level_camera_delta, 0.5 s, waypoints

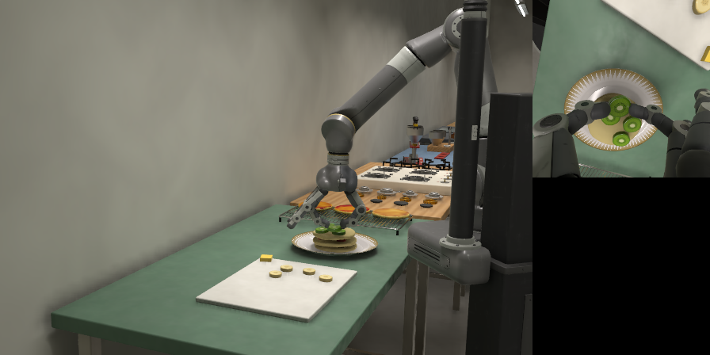R 190 428 1673, -4 100 0, -100 -4 1, 27, tips 0 -29 158, 30 119 161, 0 22 160, -30 116 164. Base. Camera 510, 0 17 99, 100 -1 0

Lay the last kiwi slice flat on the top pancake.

R535499573501462499498t500500500i500500500m500498499r500505495 B500500500
